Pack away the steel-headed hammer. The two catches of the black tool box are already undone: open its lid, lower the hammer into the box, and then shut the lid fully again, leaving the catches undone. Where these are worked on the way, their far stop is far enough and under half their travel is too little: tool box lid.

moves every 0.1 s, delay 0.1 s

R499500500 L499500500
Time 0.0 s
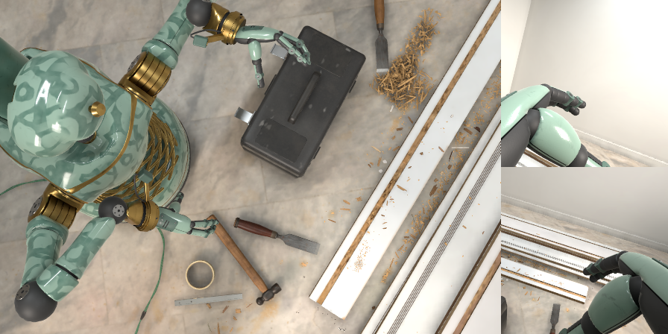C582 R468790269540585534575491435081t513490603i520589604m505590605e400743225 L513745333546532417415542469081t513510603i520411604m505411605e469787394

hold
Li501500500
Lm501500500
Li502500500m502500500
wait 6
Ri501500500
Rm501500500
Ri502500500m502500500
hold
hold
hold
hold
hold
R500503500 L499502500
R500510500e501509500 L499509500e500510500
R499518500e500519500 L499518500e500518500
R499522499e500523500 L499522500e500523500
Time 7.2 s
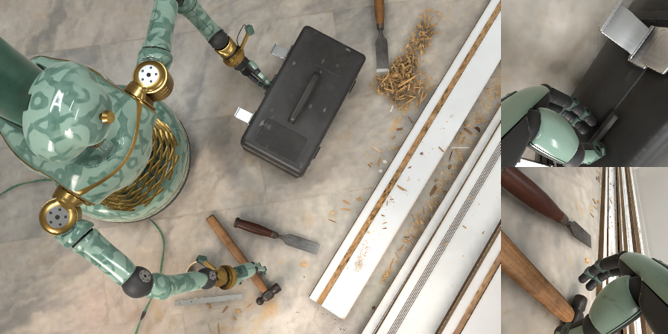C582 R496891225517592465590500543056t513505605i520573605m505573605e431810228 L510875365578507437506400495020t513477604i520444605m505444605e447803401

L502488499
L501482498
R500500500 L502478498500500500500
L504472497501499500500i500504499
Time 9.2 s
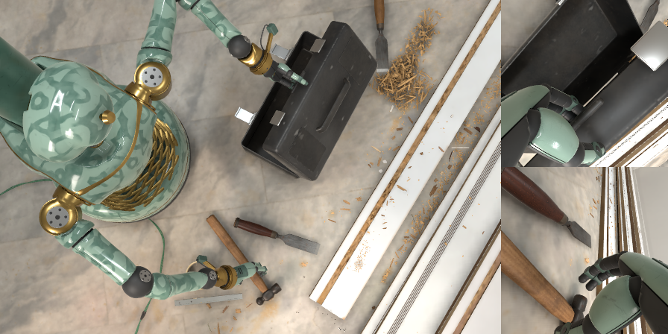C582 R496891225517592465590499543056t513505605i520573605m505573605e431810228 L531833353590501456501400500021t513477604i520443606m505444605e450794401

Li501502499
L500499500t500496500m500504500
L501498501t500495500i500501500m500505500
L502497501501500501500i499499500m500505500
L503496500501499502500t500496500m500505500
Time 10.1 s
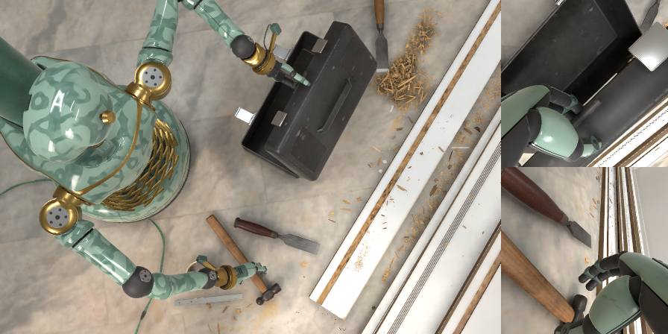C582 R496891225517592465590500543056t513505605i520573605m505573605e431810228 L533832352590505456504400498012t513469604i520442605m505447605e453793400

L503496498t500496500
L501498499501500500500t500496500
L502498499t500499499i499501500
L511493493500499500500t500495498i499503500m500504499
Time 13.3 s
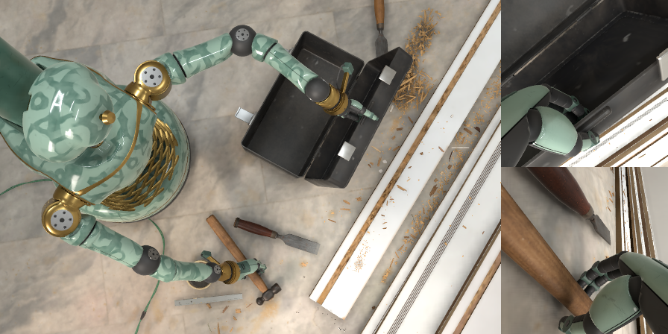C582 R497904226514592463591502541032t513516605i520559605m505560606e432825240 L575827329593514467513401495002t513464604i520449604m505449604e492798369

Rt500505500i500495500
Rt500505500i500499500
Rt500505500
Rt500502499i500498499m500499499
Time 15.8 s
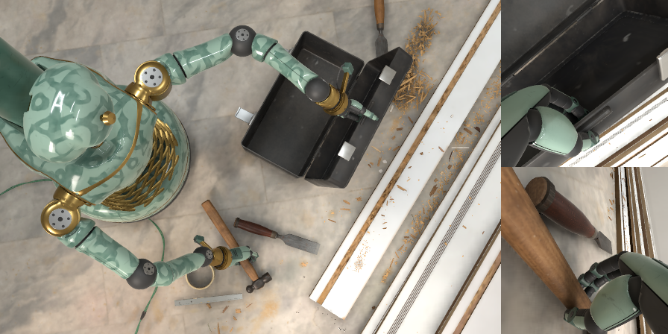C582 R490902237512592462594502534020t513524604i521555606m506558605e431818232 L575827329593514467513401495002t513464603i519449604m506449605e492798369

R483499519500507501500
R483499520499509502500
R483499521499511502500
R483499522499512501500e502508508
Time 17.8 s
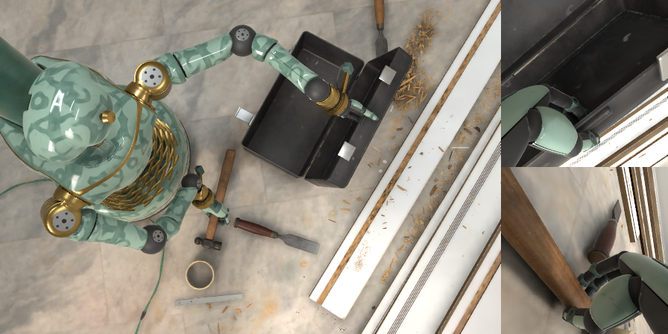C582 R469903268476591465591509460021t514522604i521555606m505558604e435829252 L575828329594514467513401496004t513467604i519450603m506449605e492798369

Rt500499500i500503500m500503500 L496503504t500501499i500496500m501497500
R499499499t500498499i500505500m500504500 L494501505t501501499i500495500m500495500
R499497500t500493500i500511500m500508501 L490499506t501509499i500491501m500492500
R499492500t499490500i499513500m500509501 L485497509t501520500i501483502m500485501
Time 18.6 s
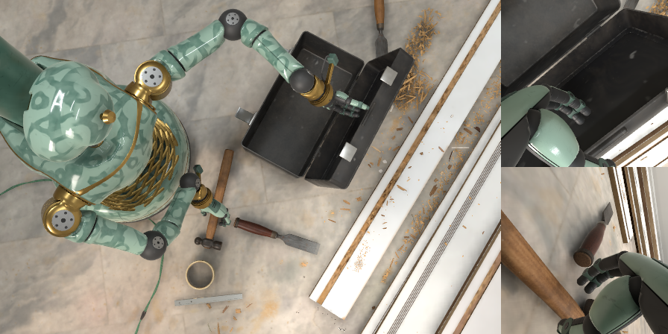C582 R469893267477591466591509460044t513511604i520568605m505567605e437824247 L563826334593514466512401493060t513499604i520425606m506427606e485797381

R500472482500494500500 L474507488510514498500
R496480470501489501500 L474512480513518497500
R492487458501485502500e480478455 L473515474515521496500t500499500
R487489448501482502500e467475449 L473516471516522496500
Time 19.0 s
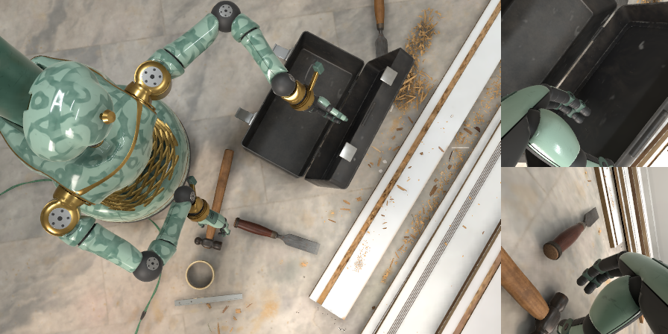C582 R468883255481591464596510475044t513511604i520568606m505567605e432814231 L551831326582517446503404473056t512495604i520426606m506426606e482797383

R483488442501480501500e457470450 L473517470517523496500
R479486441500480501500e449467456 L473519469517524496500
R477485443499481501500e444470466 L472520469516523496500
R477486449499483500500 L472520469516523495500
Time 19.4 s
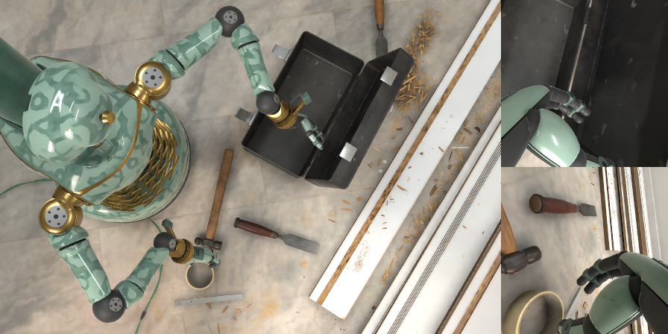C582 R459877229492591460599512506044t513511604i520568606m505567605e410801212 L539840312561529427483414452056t513495604i520426606m506426606e485799380

R477487456499484499500 L472520468515524495500
R480489464499487498500 L471521469515524495500
R483491472500490498500 L470522469515523495500
R488493480500492498500 L470522470515523495500e512510476
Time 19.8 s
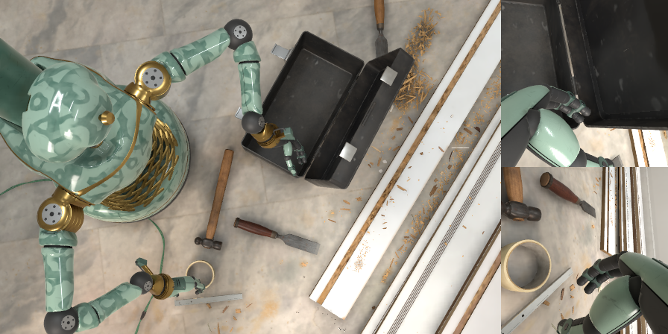C582 R451872213503591459596509526044t513511604i520568606m505567605e390793208 L525849297536544418457429444056t513495604i520426606m506426606e491802371

R492495486499494499500 L469521471515524495500e510513475
R495498493 L468521471515524495500e510511472
R498499498500500500500 L468521472514524494500
R500500500 L468521473514524493500
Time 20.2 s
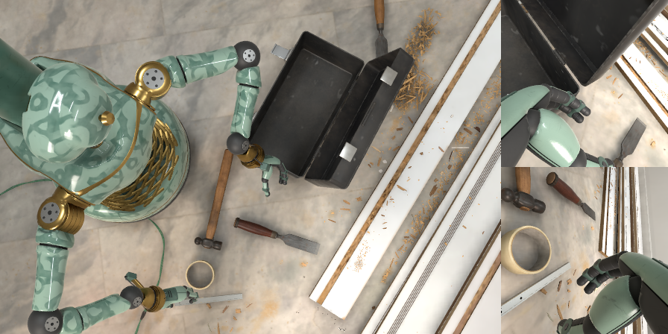C582 R449871209506591459595508531044t513511604i520568606m505567605e386792209 L510860285510561421432446450056t513495604i520426606m506426606e495807359

L466521473514524493500
L465521474514524494500
L466520475513524493500
L466520475513524493500e495511461
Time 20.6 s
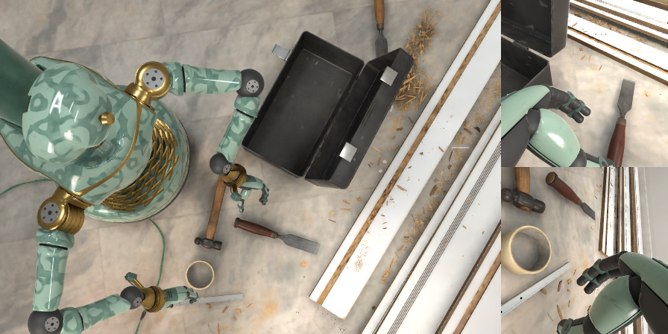C582 R449871209506591459595508531044t513511604i520568606m505567605e386792209 L494869273492576436412464469056t513495604i520426606m506426606e496810342

L465520476513524493500
L465519478513524492500
L467519478512523492500
L470518480510521493500
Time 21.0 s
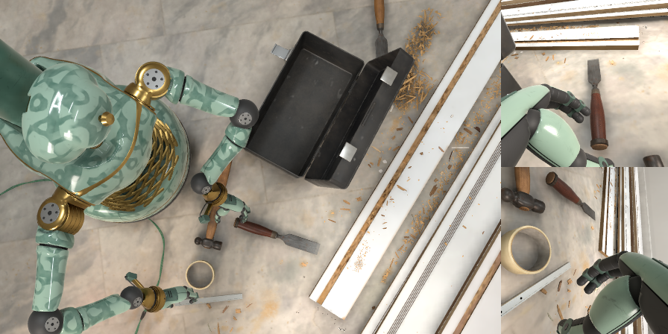C582 R449871209506591459595508531044t513511604i520568606m505567605e386792209 L479879264482589458402479498056t513495604i520426606m506426606e491814324

L473518483509518494500
L478519486507514495500
L484520489505511497500
L491518494503506499500
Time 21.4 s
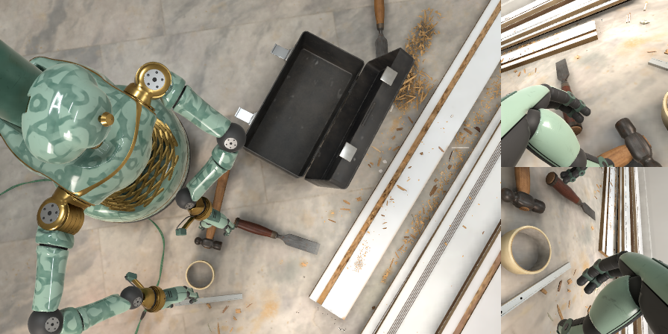C582 R449871209506591459595508531044t513511604i520568606m505567605e386792209 L469888258482594472403486518056t513495604i520426606m506426606e484817313

L496515498501502500500
L499508499
hold
L500500500
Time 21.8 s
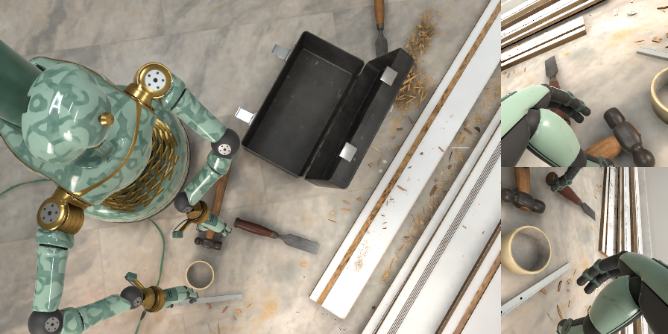C582 R449871209506591459595508531044t513511604i520568606m505567605e386791209 L468892257481595474403486520056t513495604i520426606m506426606e482820312

hold
L500501501t500495500i500502499m499504499
L499506501500501500500t500494500m499505499
L498512502t500494501i500504500m500505500
L497517502500501500500t500495500i500506500m500505500e493513502
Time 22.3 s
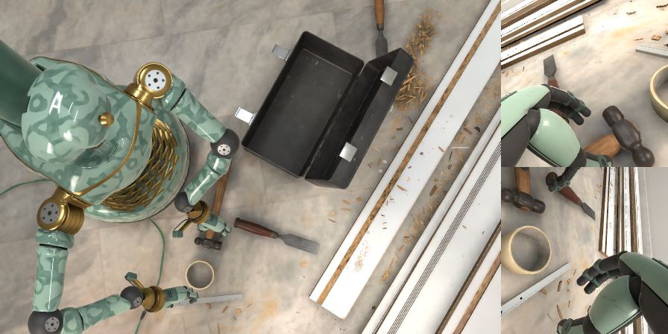C582 R449871209506591459595508531044t513511604i520568606m505567605e386792209 L467895257481595474403486521048t513490604i520429605m505431605e481821312

L497519501500502499500t500496500m500505500
L498518500t500496500i500505500m500505500
L499515499500500500500t500496500i500505500m500505500
L499510500t500496500i500505500m500505500
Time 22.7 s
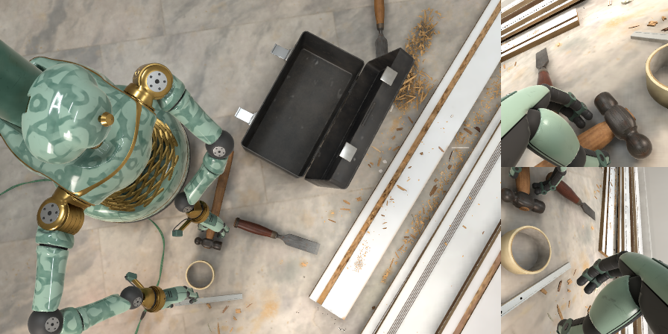C582 R449871209506591459595508531044t513511604i520568606m505567605e386792209 L467902257481595475403486522036t513485605i520436605m505437605e477826312

L500505500t500496500i500505500m500505500
L500502500t500496500i500505500m500505500
L499502500t500496500i500504500m500504500
Lt500496500i500505500m500504500
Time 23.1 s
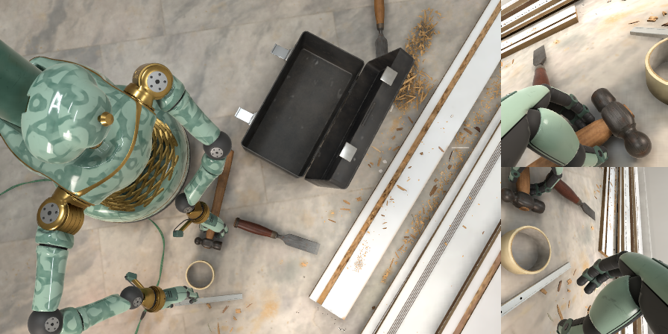C582 R449871209506591459595508531044t513511604i520568606m505567605e386792209 L467904257481595475403487522026t513481605i520442605m505442605e476827312

Lt500496500i500505500m500504501
Lt500495500i500505500m500504501
Lt499500500i500505500m500501501
Lt500494498i500502499m500501499
Lt501483495i499507498m499506498
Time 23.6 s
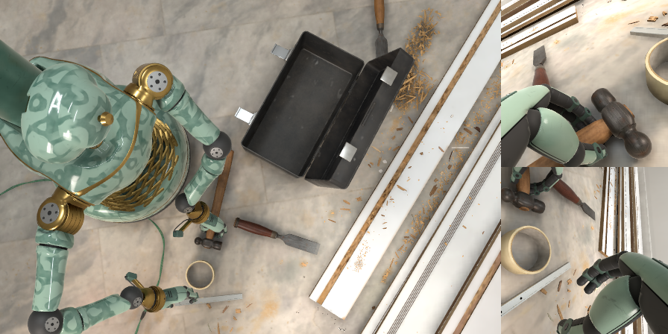C582 R449871209506591459595508531044t513511604i520568606m505567605e386792209 L467904257481595475403487522021t513479605i520447606m506445605e476827312

Lt503473490i498511496m499511495
Lt503472489i498513495m499512495
Li498514495m499513495
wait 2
L499499501500500501500m500512495
L500496501
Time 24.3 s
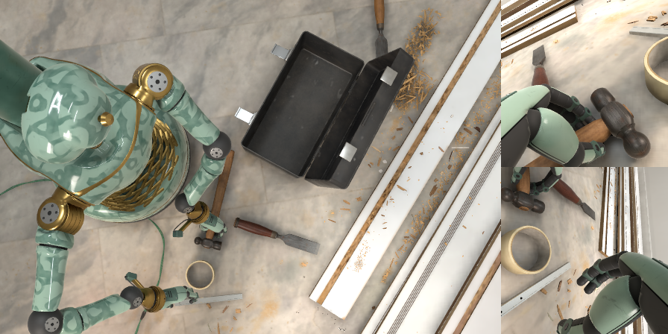C582 R449871209506591459595508531044t513511604i520568606m505567605e386792209 L467904257481595475403486522017t513476604i520447605m505446604e476827312

L500491500t503476491i498512496m500511496
L500486500t503475490i498513495m499512495
L501481500t503473489i497514495m499513494
L501476500
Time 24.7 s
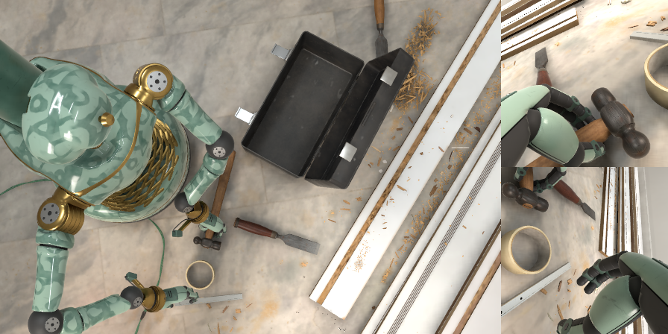C582 R449871209506591459595508531044t513511604i520568606m505567605e386792209 L466900258480595475404486522017t512476604i521447605m505446605e478825312

L500477500
L500482500
L500490500
hold
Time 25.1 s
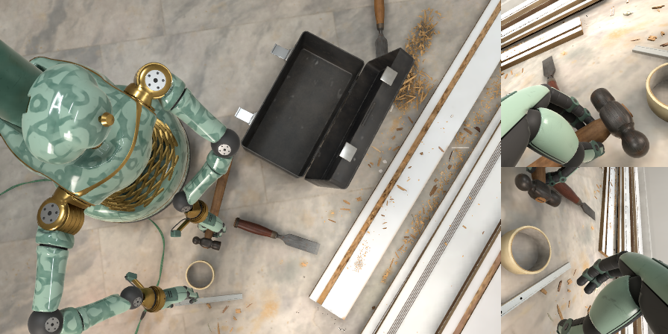C582 R449871209506591459595508531044t513511604i520568606m505567605e386791209 L467891257480595475404486522017t512476604i519446605m505446605e482820312

hold
L500489501500499499500
L499478501502498498500e503492498
L497474502504496495500
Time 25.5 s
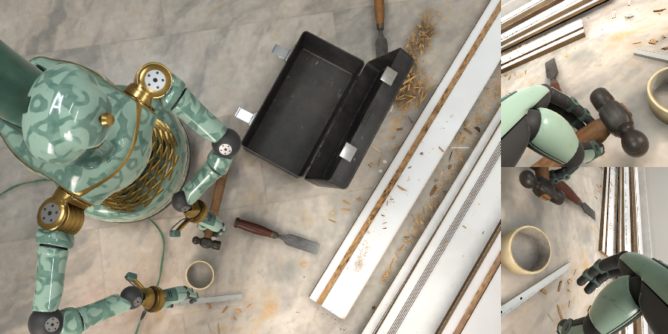C582 R449871209506591459595508531044t513511604i520568606m505567605e386792209 L466887258482595475403487521017t512476604i519446605m505446605e483818312

L496473505506495492500
L499471510507495489500
L506470516508495487500
L517472525506499487500
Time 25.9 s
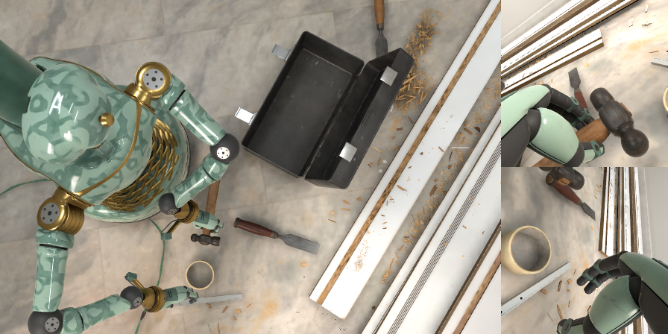C582 R449871209506591459595508531044t513511604i520568606m505567605e386792209 L467876261496598483401499513017t512476604i519446605m505446605e481813308

L528475534504503487500
L538480540502506488500
L543484543501508491500e528479544
L545488544500508494500e527478556
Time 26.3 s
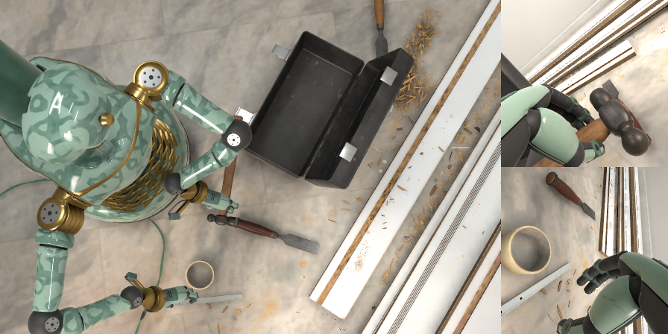C582 R449871209506591459595508531044t513511604i520568606m505567605e386791209 L483866279514598487404517521017t512476604i519446605m505446605e492802320

L547491544498507496500e520476562
L547493544497507498500
L546494545497507500500
L544495545498506501500
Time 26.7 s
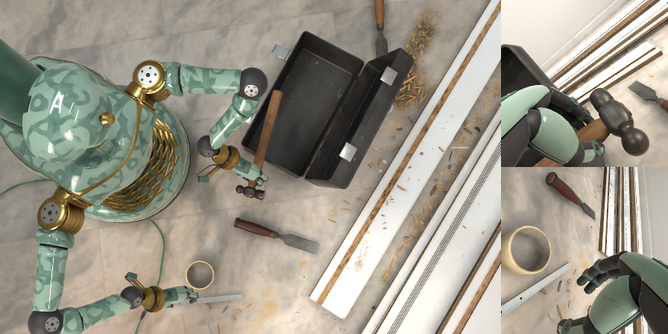C582 R449871209506591459595508531044t513511604i520568606m505567605e386792209 L504863298515597481407521531017t513476604i519446605m505446605e497791351

L543496544499505502500
L538499541500505505500
L533502537501505507500
L526508531501504508500
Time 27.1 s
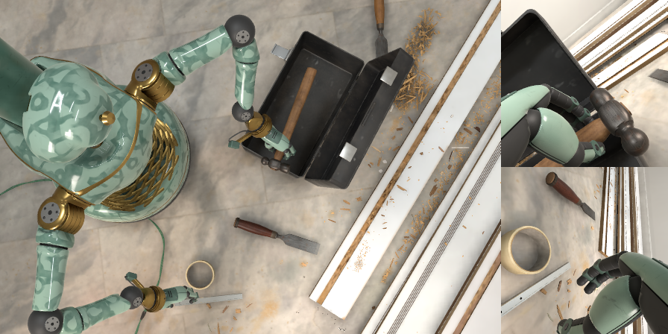C582 R449871209506591459595508531044t513511604i520568606m505567605e386792209 L519863314508597479409516538017t513476604i519446605m505446605e491787371

L519515524502504509500t503474490m500514494
L512524517502504511500
L507532511502504512500
L503539506502503510500
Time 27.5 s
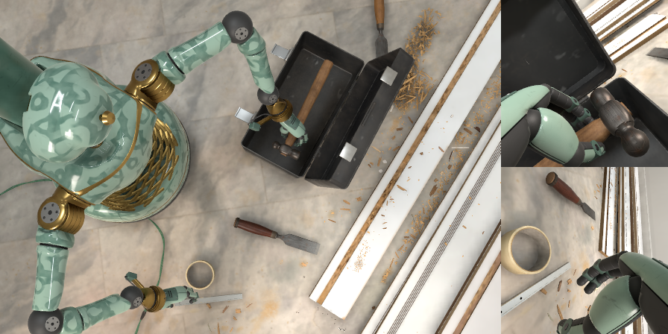C582 R449871209506591459595508531044t513511604i520568606m505567605e386792209 L526872323491598481410500544017t513476604i519447605m506446605e489787373

L501542503502502508500
L500540502501502505500
L500536501500501502500
L500530501
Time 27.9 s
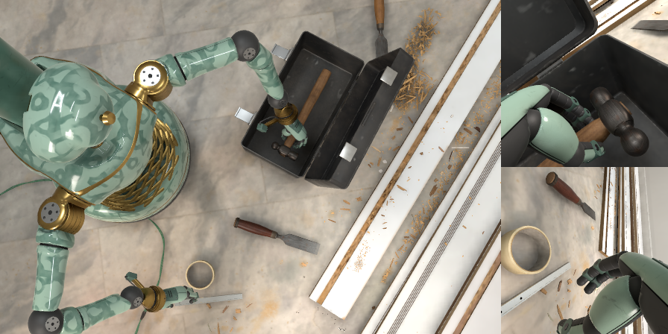C582 R449871209506591459595508531044t513511604i520568606m505567605e386792209 L527892325479596483413489548017t512476604i519447605m507446605e493804366

L499525501
L499519500
L500514500
L500508500i499514495m498514493
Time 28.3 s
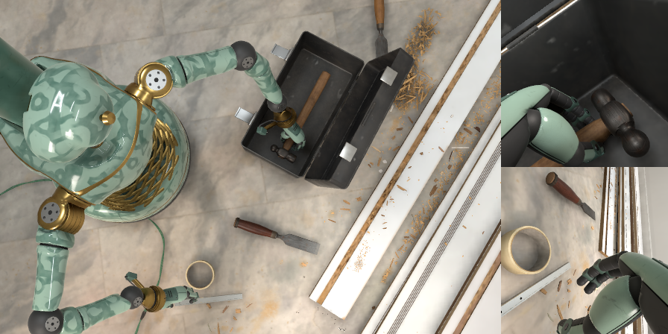C582 R449871209506591459595508531044t513511604i520568606m505567605e386792209 L526901325479596483412489547017t513476604i519447605m507446605e491813365

L500505500
hold
hold
hold
L500499500
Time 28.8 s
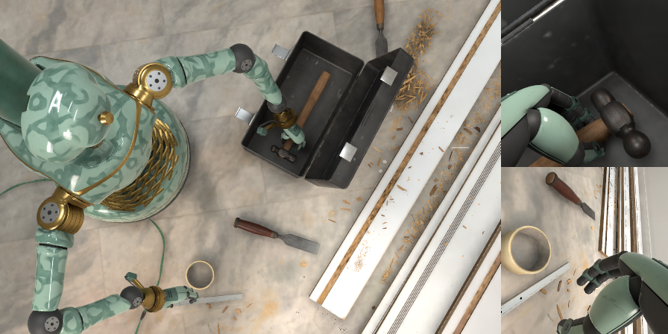C582 R449871209506591459595508531044t513511604i520568606m505567605e386792209 L527903325480597483412490547017t513477604i520448605m506447604e491815364

hold
hold
hold
L500498500
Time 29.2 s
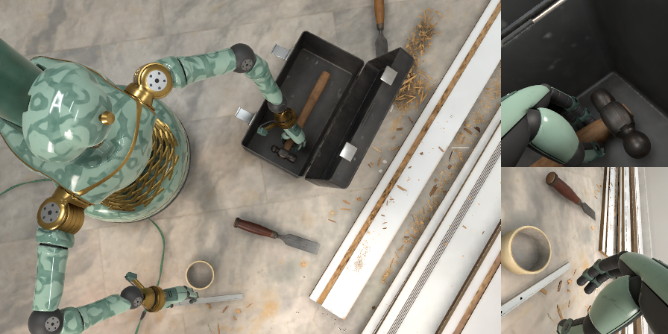C582 R449871209506591459595508531044t513511604i520568606m505567605e386792209 L527903325480597483412490547017t513477604i520448605m506447604e491815364

hold
L500499500
hold
Lt504474491i498512496m499512495
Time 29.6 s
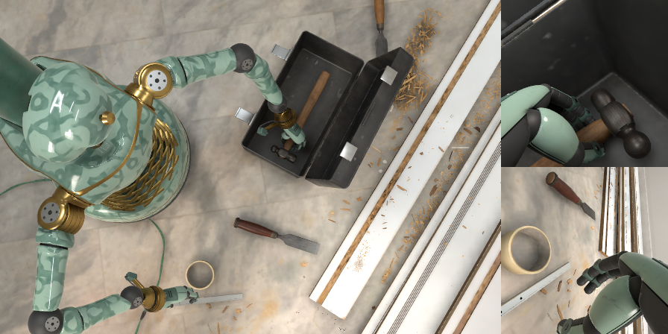C582 R449871209506591459595508531044t513511604i520568606m505567605e386792209 L527903325480597483412490547017t513477604i520448605m506447604e491815364

L499501500t502487496i499506498m499506497
L498504500t500501500i501500500m500500501
Lt500502500i500498500m500498500
L498503500t500503500i500497500m500497500
Lt500503500i500496500m500495500
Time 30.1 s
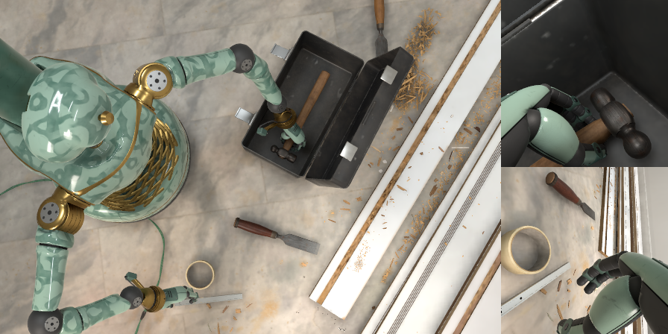C582 R449871209506591459595508531044t513511604i520568606m505567605e386792209 L527903325480597483412490547021t513480605i520446605m505446604e490816364

L499502500t500507499i500491500m500489501
Lt500509500i500489500m500483502
Lt500507500i500491500m500481502
Lt500503500m500482502
